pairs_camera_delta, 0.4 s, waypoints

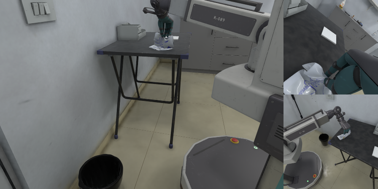R 132 -366 1109, 4 85 52, 46 -48 75, 0, tips 18 45 121, 24 57 122, 4 45 122, -13 49 120, -27 52 107. Camera 1013, -2 -89 -46

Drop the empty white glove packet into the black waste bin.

position x=-2 y=+28 z=-26 rotation rx=-1.7 ry=-1.1 rz=-0.6 grip=+1 thumb thumb_x=+1 thumb_y=+21 thumb_z=-11 index index_x=-4 index_y=-14 index_z=-5 middle middle_x=+1 middle_y=-5 middle_z=-3 ring ring_x=+0 ring_y=-1 ring_z=-1 little little_x=+1 little_y=-1 little_z=-1
